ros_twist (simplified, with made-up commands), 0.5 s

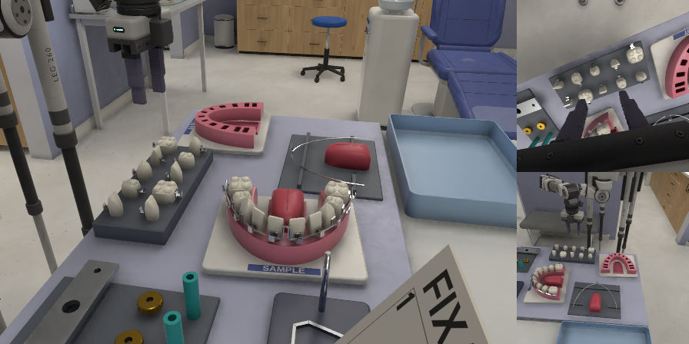R 623 4 192, -1 1 -100, -22 98 1, 50. Base. Camera 1114 -470 414, -44 75 -49, 86 51 1

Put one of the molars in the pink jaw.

twist: {linear: {x: 0.092, y: -0.080, z: -0.147}, angular: {x: 0.00, y: 0.00, z: 0.25}}
gripper: {position: 0.050}
cmd_vel: {linear: {x: 0.000, y: 0.000}, angular: {z: 0.000}}
